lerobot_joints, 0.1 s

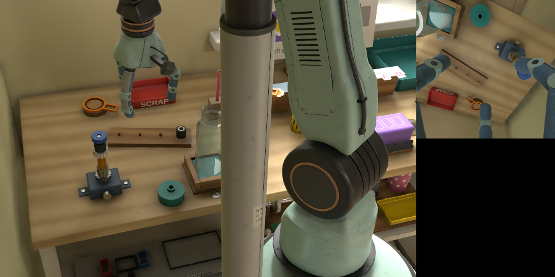R joints -15 9 115 -3 50 -49, 391 100 237, 0 -1 -100, 42 91 -1, 89, tips 0 -58 147, 43 25 147, -43 25 147. Torso joints 289. Base. Camera -378 503 889, 60 -45 -66, -56 -83 5
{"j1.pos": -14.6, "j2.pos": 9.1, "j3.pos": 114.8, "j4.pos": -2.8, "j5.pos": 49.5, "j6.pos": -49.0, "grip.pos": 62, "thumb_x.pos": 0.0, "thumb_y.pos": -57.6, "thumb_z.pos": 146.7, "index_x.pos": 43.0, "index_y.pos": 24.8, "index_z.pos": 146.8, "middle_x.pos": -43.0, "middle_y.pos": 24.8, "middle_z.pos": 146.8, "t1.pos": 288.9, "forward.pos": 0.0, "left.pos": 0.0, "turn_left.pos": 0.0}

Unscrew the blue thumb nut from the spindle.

{"j1.pos": -20.1, "j2.pos": 13.3, "j3.pos": 110.1, "j4.pos": -3.2, "j5.pos": 49.7, "j6.pos": -36.7, "grip.pos": 49, "thumb_x.pos": 0.0, "thumb_y.pos": -48.6, "thumb_z.pos": 146.8, "index_x.pos": 33.0, "index_y.pos": 18.8, "index_z.pos": 146.8, "middle_x.pos": -33.0, "middle_y.pos": 18.8, "middle_z.pos": 146.8, "t1.pos": 288.9, "forward.pos": -0.3, "left.pos": 0.0, "turn_left.pos": 0.0}
